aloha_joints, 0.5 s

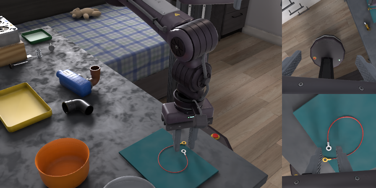R joints 81 23 -91 54 -81 -4 114, 603 -188 28, 0 0 -100, 12 -99 0, 28. L joints 160 1 -139 102 -28 60 -166, 443 15 327, 0 0 -100, 0 -100 0, 110. Torso joints 754. Camera 1155 -351 564, -82 8 -56, 10 99 0
[2.800, 0.016, -2.430, 1.783, -0.488, 1.052, -2.895, 1.00, 1.415, 0.395, -1.596, 0.939, -1.415, -0.066, 1.987, 0.25, 0.754]

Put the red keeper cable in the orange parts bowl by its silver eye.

[2.802, 0.016, -2.430, 1.782, -0.489, 1.055, -2.896, 1.00, 1.446, 0.377, -1.712, 0.936, -1.349, 0.016, 2.015, 0.25, 0.753]
